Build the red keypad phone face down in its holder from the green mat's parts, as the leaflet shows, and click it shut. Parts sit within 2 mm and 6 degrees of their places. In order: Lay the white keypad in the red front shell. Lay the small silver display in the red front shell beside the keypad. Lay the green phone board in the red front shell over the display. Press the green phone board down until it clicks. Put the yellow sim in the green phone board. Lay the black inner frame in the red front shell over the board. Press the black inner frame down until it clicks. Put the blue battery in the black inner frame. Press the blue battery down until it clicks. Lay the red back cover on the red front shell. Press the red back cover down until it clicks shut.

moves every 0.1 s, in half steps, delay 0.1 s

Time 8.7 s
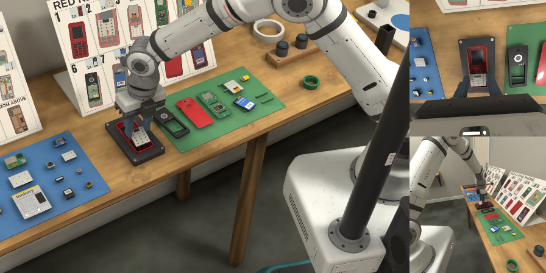C546 R474762506492600499582508557039e551649491

R498518501497500497500
R502512499
R501508502
R500504500
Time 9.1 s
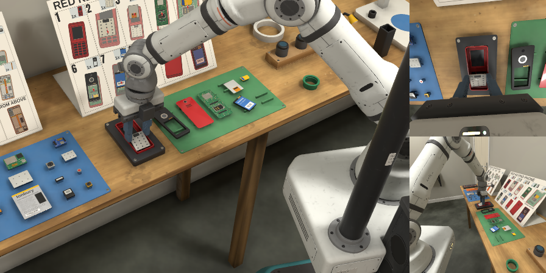C546 R474765506494600496582507557039e550651491

hold
R503500501
R504500500502500499500
R503500501505502496500
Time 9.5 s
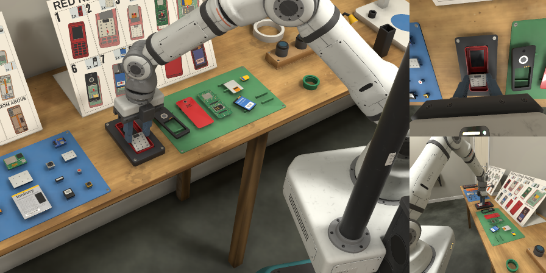C546 R474766507494600496582507557039e550651491

R502502499505504491500
R502502499505504491500
R501502497503502492500
R503500497
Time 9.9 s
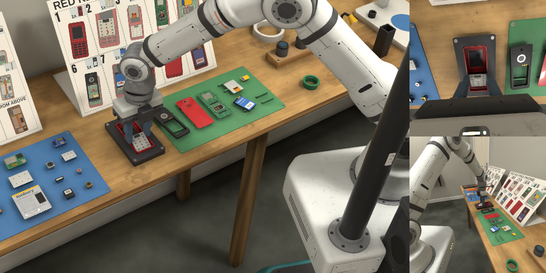C546 R474766506498600500583501556039e548652490

R503500497
R501500497
hold
R500500500502500499500
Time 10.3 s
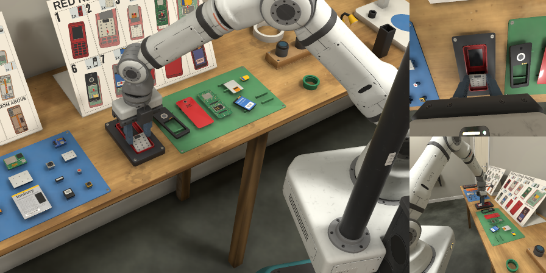C546 R475766506500600500583500556039e548652490

hold
hold
R500500500500500500507
hold
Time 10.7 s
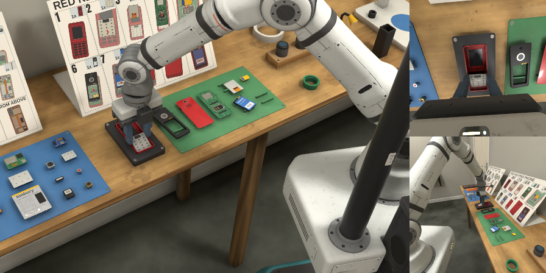C546 R475766506500600501583499556039e548652490

hold
hold
R500498500
R500490500
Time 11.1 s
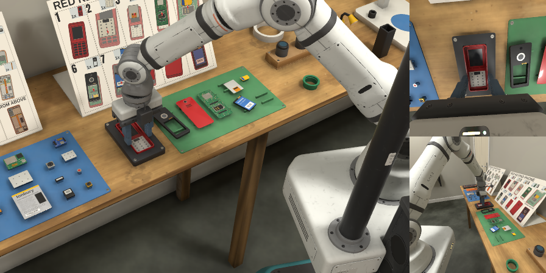C546 R475766506500600501583499556046e548652490

R500478500
R500472500
R500474500
R500484500
